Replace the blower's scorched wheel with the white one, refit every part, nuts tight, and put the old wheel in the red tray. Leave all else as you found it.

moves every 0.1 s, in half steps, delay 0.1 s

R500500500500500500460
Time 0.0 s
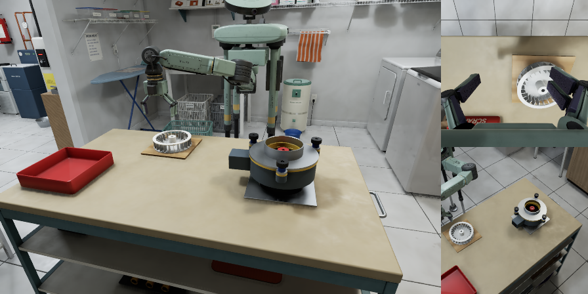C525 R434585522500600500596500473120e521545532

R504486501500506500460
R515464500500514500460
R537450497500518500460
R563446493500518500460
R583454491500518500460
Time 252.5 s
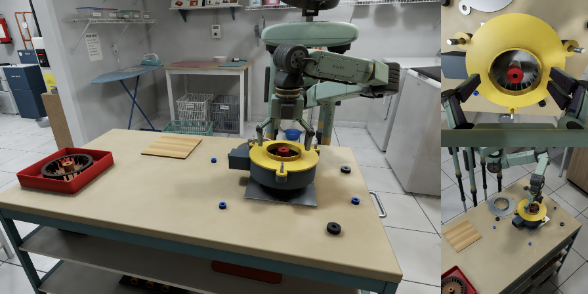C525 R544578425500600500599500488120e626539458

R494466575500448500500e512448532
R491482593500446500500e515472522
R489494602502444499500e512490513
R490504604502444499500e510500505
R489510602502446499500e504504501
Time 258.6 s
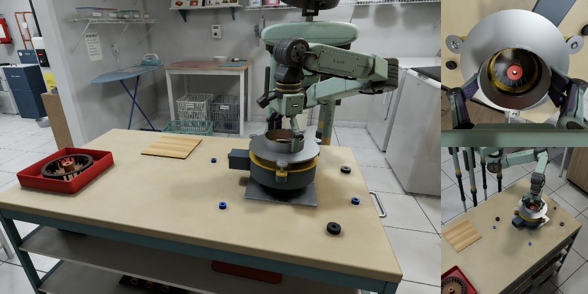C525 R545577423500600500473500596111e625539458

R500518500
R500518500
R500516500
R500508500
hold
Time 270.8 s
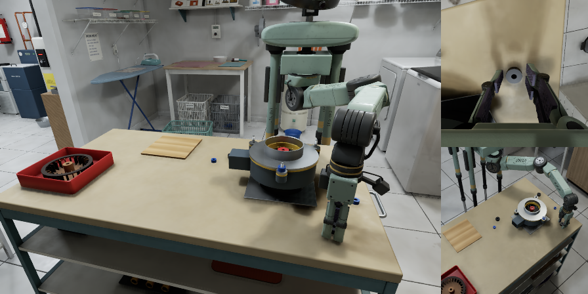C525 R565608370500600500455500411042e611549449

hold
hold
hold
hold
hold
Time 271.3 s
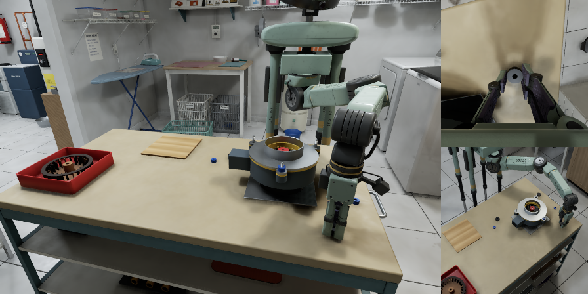C525 R565608370500600500455500411027e611549449

hold
R500478500500490500500
R501452502500480500500
R497430505500474500500
R494416506500468500500
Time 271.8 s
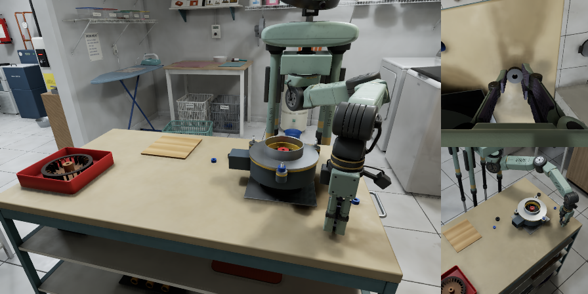C525 R565601371500600500464500407027e609545450

R485412513500466500500
R477412520500466500500
R468418531502466499500
R459430542502466499500
R443452553500466500500e496470514
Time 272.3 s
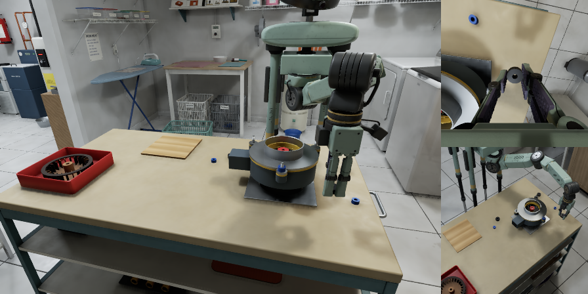C525 R560580375500600500492500400027e605535452

R437470561500466500500e505484509
R435486562503466501500e502486508
R437498559503466501500e499484509
R446502550503466501500e497492505
R460500540500468500500e499504498
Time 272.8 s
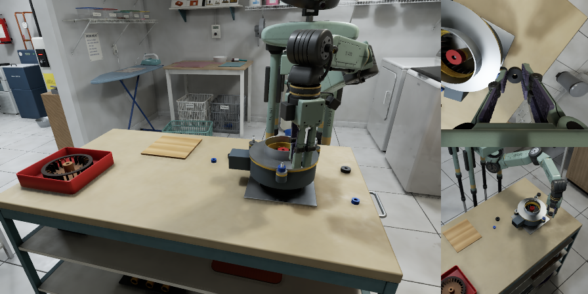C525 R544572391500600500524500403027e604529456

R479500521500480500500
hold
hold
hold
R498510501
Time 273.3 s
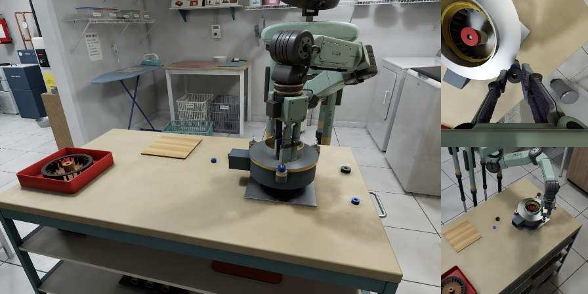C525 R538572396500600500539500408027e604529456

R498518501
R500520500
R500518500
hold
R500504500
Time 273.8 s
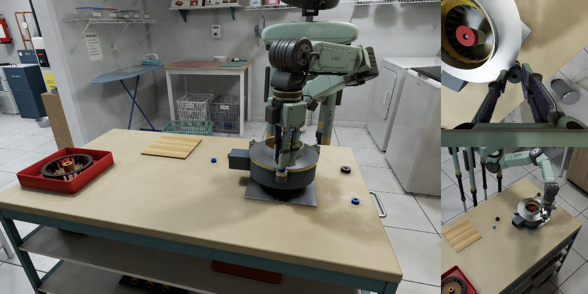C525 R538576396500600500539500408027e605531455

hold
hold
R500504500501546502500
R500504500500592500500
R500504500500608500500
R500504500500610500500
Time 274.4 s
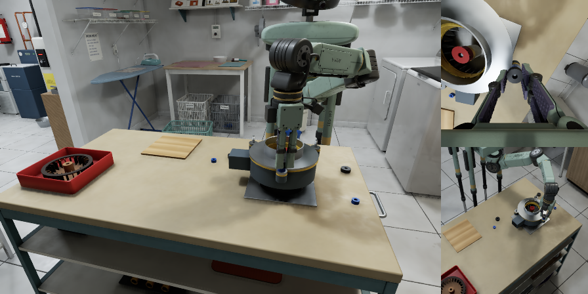C525 R538576397500600500496500400027e606532454

R500504500500610500500
R500504500500612500500
R500504500500612500500
R500504500500614500500
R500504500500610500500
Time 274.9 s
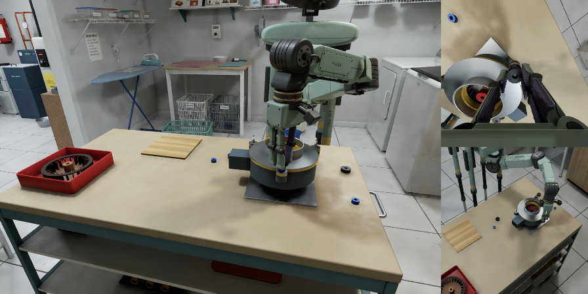C525 R538576397500600500412500452027e606537452

R500504500500610500500
R499504498500610500500
R499504498500610500500
R499504498500610500500
R499504498500610500500
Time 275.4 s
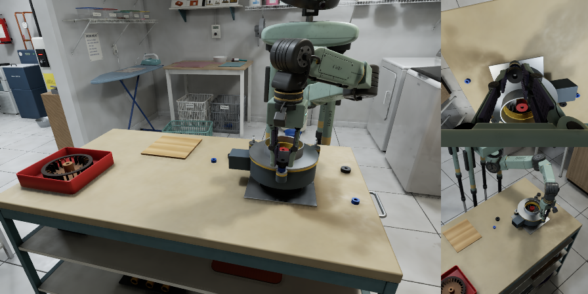C525 R539576396500600500414500551027e606541450

R499504498500612500500
R499504498500610500500
R497504499500612500500e499506498
R497504499500610500500e501496502
R497504499500610500500
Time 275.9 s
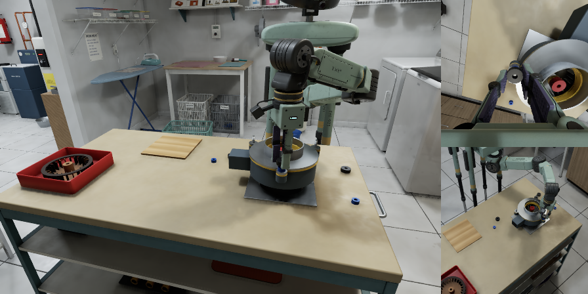C525 R538576396500600500500500600027e606544449

R497504499500612500500
R498504501500612500500
R498504501500608500500e503500501
R498504501500610500500e503492503
R498504501500612500500
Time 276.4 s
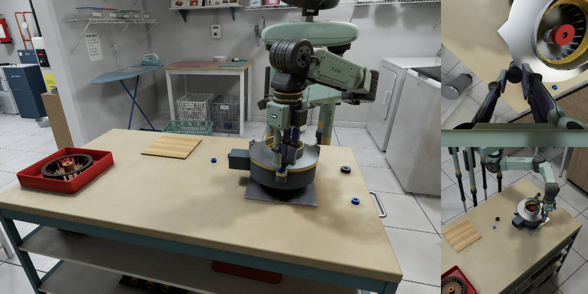C525 R538576396500600500586500552027e605544449

R498504501500612500500
R498504501501610502500
R498504501500612500500
R498504501500604500500
R500504500501568502500
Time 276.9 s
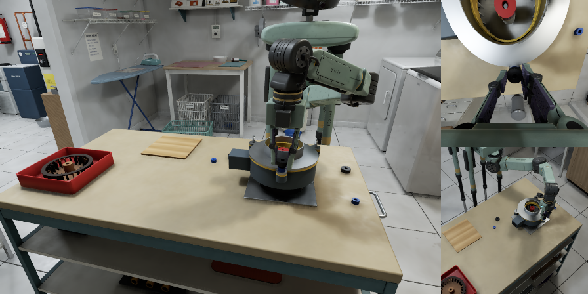C525 R538576396500600500589500454027e605546448

hold
hold
hold
R500504500500500500510
hold
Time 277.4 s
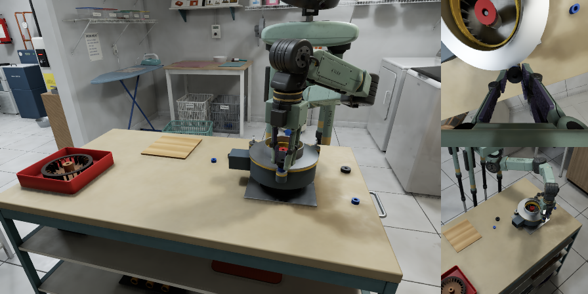C525 R538576396500600500578500437029e605547448

hold
hold
R500500500500476500500
R500500500500432500500
R500498500500404500500
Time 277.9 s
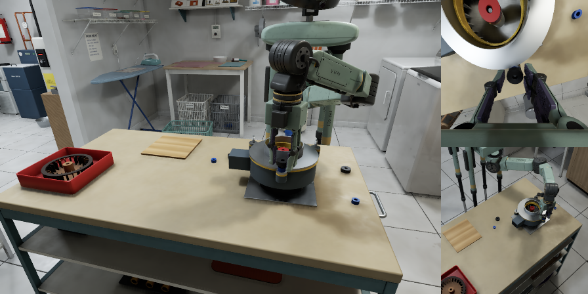C525 R538577396500600500590500457037e606546448

R500498500501394502500
R500500500501392502500
R500500500500392500500
R500500500500390500500
R500500500500392500500
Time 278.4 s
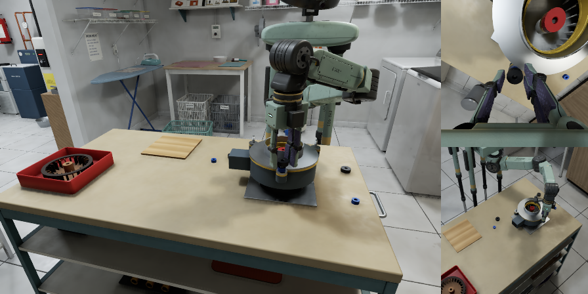C525 R538577396500600500589500545037e606544449

R500500500502394499500
R500498500500390500500
R500500500500392500500
R500500500500392500500
R500500500500390500500
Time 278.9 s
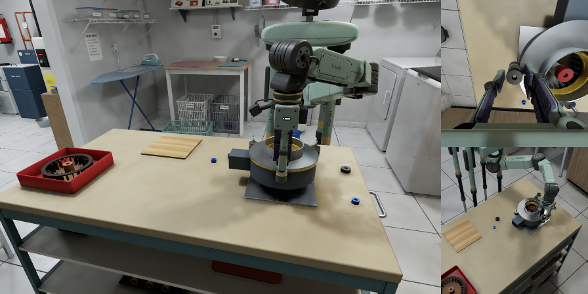C525 R538577396500600500509500600037e606540451

R500500500500392500500
R500500500500390500500
R502498499500392500500
R500500500500392500500
R500498500500394500500
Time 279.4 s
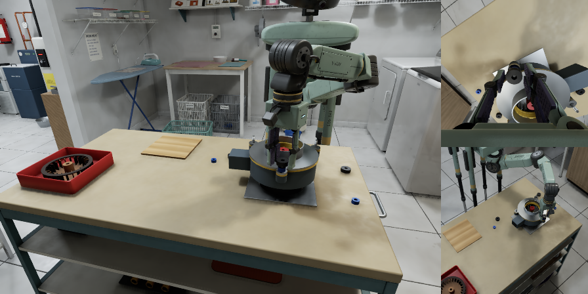C525 R538577396500600500419500559037e606536453

R500500500500394500500e501498502
R500500500500390500500
R500500500500390500500
R500498500500392500500e502502499
R500500500500392500500
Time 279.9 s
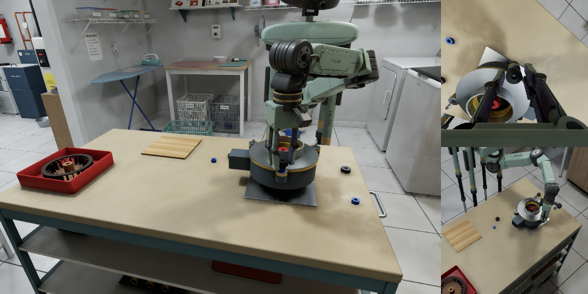C525 R538576396500600500408500461037e605532454

R502502499500394500500e501496504
R500498500500392500500e502504499
R500498500500390500500
R500500500500390500500
R500500500500392500500
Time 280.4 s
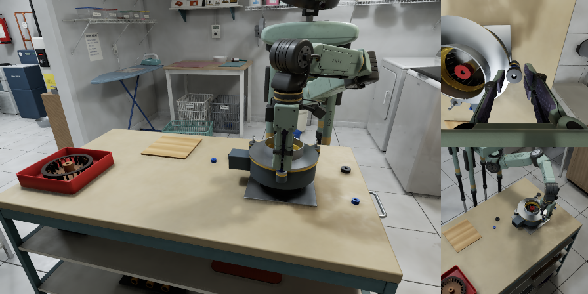C525 R538576396500600500484500401037e606533454

R500500500500418500500
R500500500500460500500e500500500
hold
hold
hold
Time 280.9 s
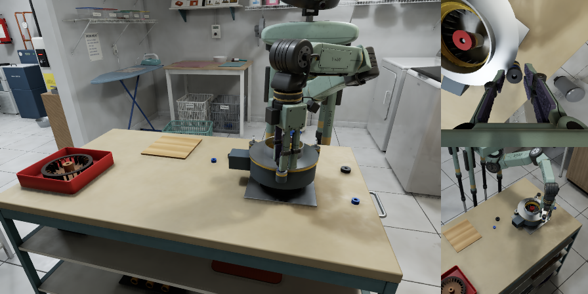C525 R538576396500600500532500405037e605531455

R500500500500500500480
hold
hold
hold
hold
hold
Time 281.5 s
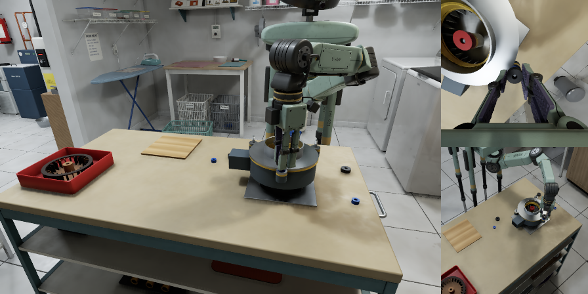C525 R538576396500600500532500405028e605531455

hold
hold
R500500500500526500500
R500500500500570500500
R500500500500598500500
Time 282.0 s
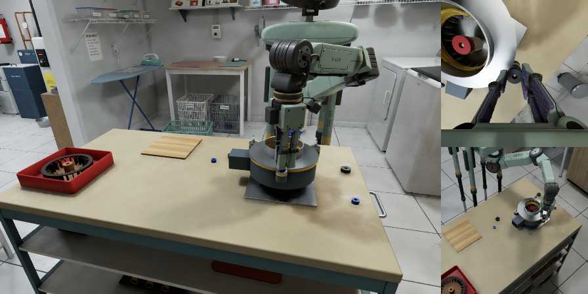C525 R538576396500600500518500402027e606531455

R500500500500608500500
R499500498500608500500
R499500498500610500500
R499500498500608500500
R499500498500610500500
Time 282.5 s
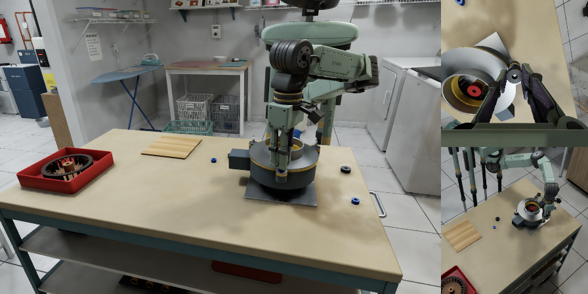C525 R538576396500600500419500442027e606537452

R499500498500608500500
R499500498500608500500
R500500500500610500500
R498500501500610500500
R498500501500608500500
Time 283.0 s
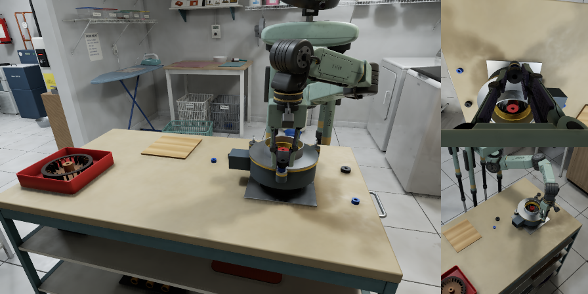C525 R538576396500600500408500539027e606541450

R498500501500610500500
R498500501500610500500
R500500500500612500500
R500500500500610500500
R498500501500610500500
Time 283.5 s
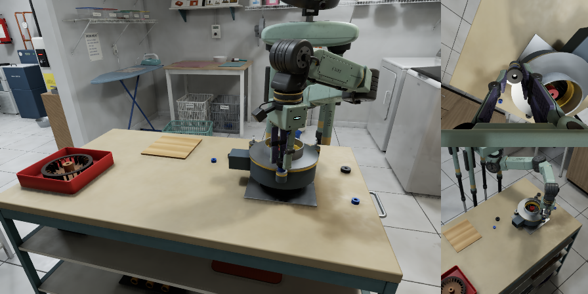C525 R538576396500600500477500597027e606544449

R498500501500608500500e501494502
R500500500501610502500
R500500500500610500500
R500500500500610500500
R500500500500610500500e501494504
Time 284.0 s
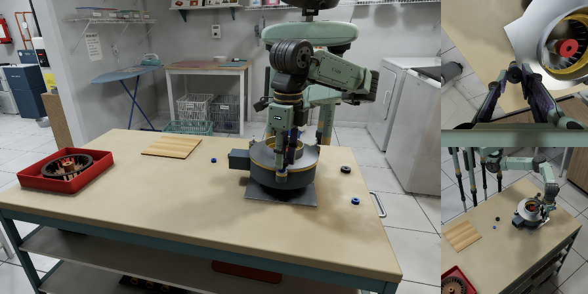C525 R538577396500600500579500562027e606545449

R500500500500608500500
R500500500500610500500e503498501
R500500500500610500500
R500500500500610500500
R500500500500612500500
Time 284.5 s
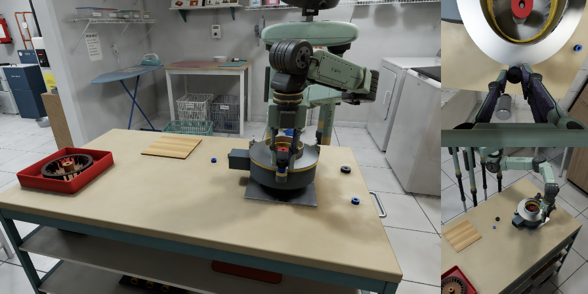C525 R538577396500600500597500474027e606544449

R500500500500586500500
R500500500500540500500
hold
hold
R500500500500500500510
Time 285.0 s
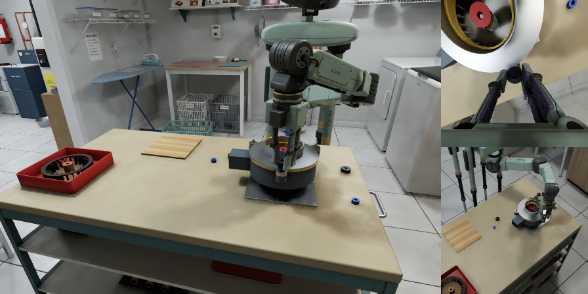C525 R538577396500600500573500431027e605546448

hold
hold
hold
R500500500500492500500
R500500500500454500500
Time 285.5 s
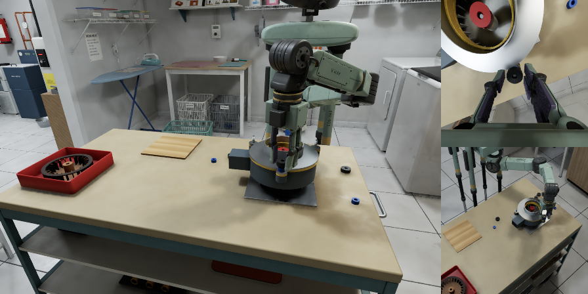C525 R538577396500600500573500432037e605546448

R500500500501412502500
R500500500501394502500
R502500499500390500500
R500500500500390500500
R500498500500390500500
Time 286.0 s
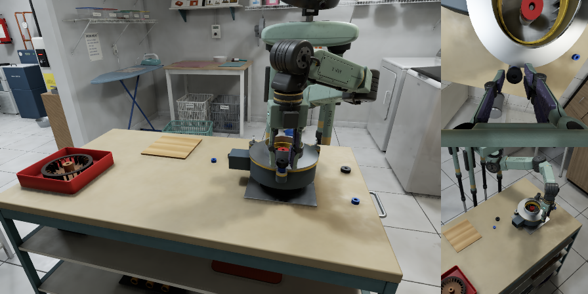C525 R538577396500600500599500510037e606544449

R500500500502392499500
R500500500500390500500
R500500500500388500500
R500500500500390500500
R500500500500390500500
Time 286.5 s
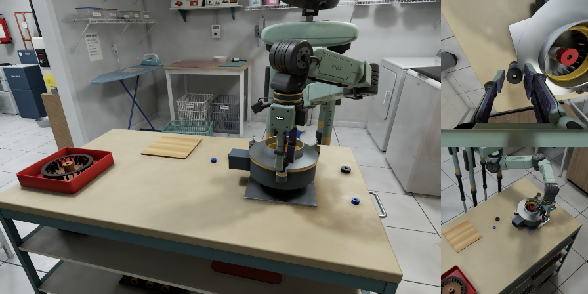C525 R538577396500600500533500594037e606540451

R500500500500390500500
R500500500501392502500
R502498499500390500500
R500500500500390500500
R500500500500388500500
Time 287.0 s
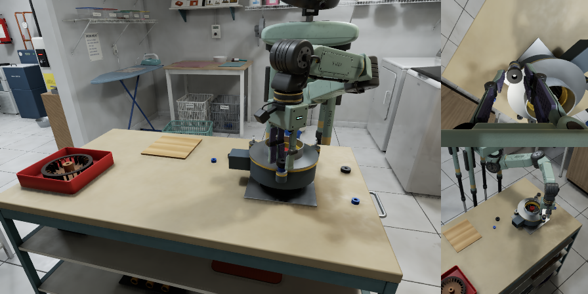C525 R538577396500600500435500576037e606535453

R500500500500392500500
R500500500500390500500e500502500
R500500500500390500500
R500500500500392500500e499496503
R500498500500390500500e499502498
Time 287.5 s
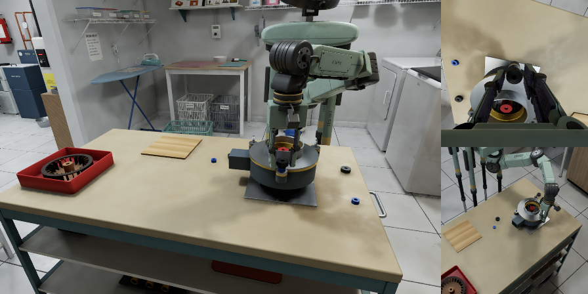C525 R538577396500600500400500495037e606534454

R500500500500388500500
R500502500500388500500e500502500
R500500500500390500500e501506497
R500500500501390502500
R500498500501390502500
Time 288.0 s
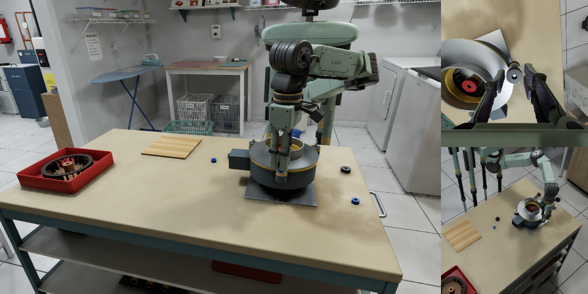C525 R538577396500600500463500407037e606533454

R501500502502390499500
R500500500502398499500
R499500498500434500500
hold
hold
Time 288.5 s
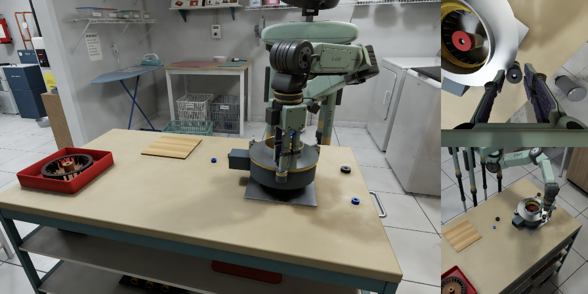C525 R538577396500600500532500405037e605530456

hold
R500500500500500500480
hold
hold
hold
hold
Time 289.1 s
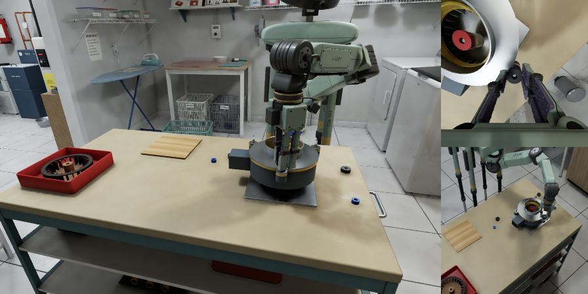C525 R538577396500600500532500405028e605529456

hold
hold
hold
R500500500500526500500
R500500500500570500500
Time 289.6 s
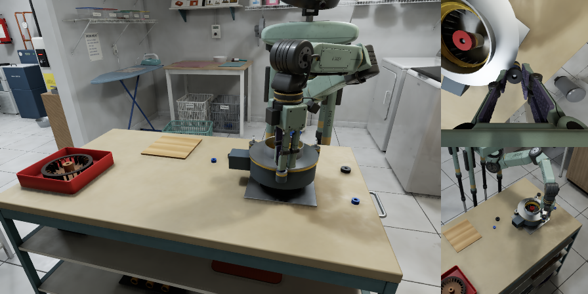C525 R538577396500600500530500405027e605529456

R500500500500600500500
R500500500498608501500
R500500500498608501500
R500500500500612500500
R500500500500612500500
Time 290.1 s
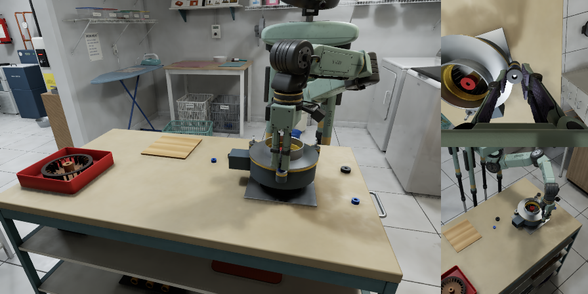C525 R538577396500600500441500419027e606534453

R500500500500610500500
R498500501500610500500
R498500501500608500500
R500500500500608500500
R500500500501610502500
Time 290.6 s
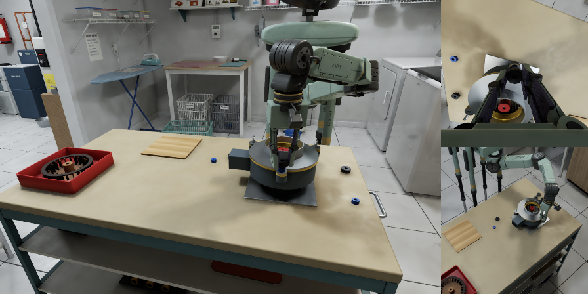C525 R538577396500600500400500509027e606539451

R500500500501610502500
R498500501500610500500
R498500501500612500500
R500500500501612502500
R500500500501610502500
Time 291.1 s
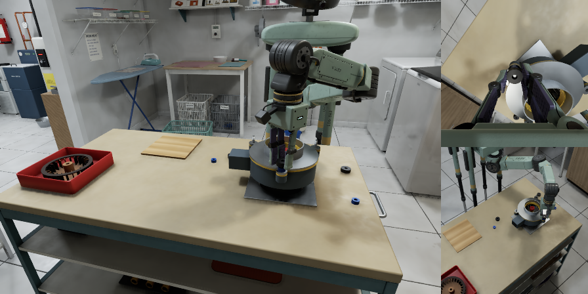C525 R538577396500600500457500590027e606542450

R500500500500610500500
R500500500500610500500e500500500
R500500500500612500500
R500500500500610500500
R500500500500608500500
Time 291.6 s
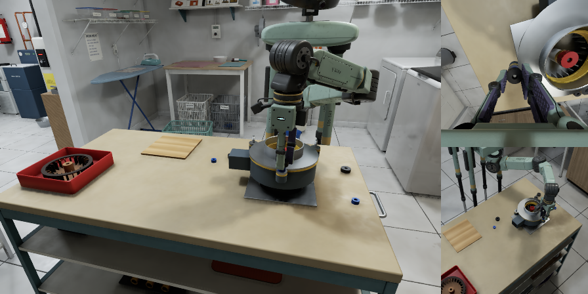C525 R538577396500600500556500583027e606544449

R500500500500610500500e500502500
R500500500500610500500e502486506
R500500500500612500500
R500500500500610500500
R500500500500612500500
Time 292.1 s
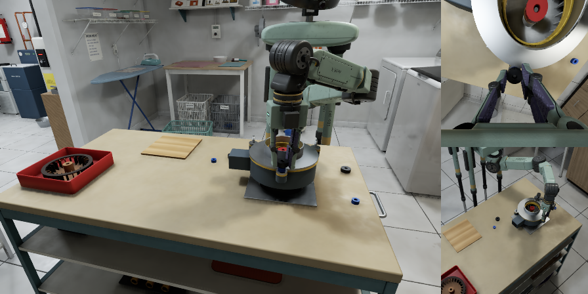C525 R538577396500600500600500494027e606544449

R500500500500610500500
R500500500500584500500
R500500500500540500500
R500500500500512500500
hold
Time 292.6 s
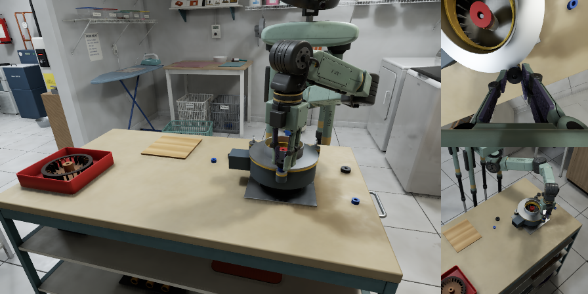C525 R538577396500600500573500432027e606546448

hold
R500500500500500500510
hold
hold
hold
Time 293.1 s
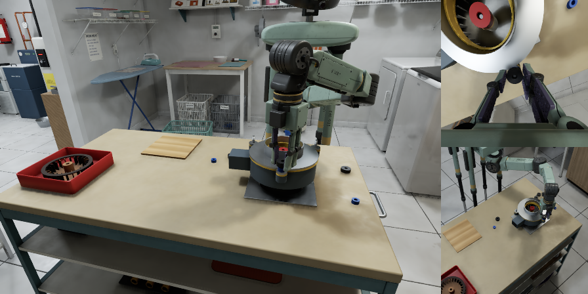C525 R538577396500600500572500431034e606546448

hold
hold
R500500500500474500500
R500500500500430500500
R500500500500402500500
R500500500500392500500
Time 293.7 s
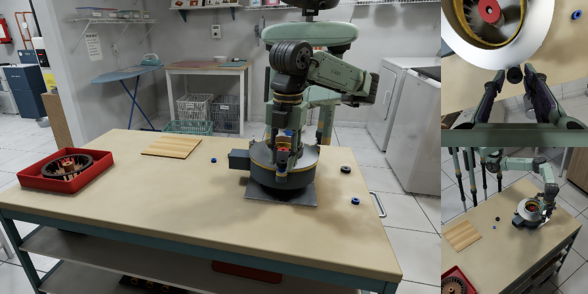C525 R538577396500600500587500451037e606546449

R500500500500392500500
R500498500500390500500
R500498500500390500500
R499500498500390500500
R500500500500390500500
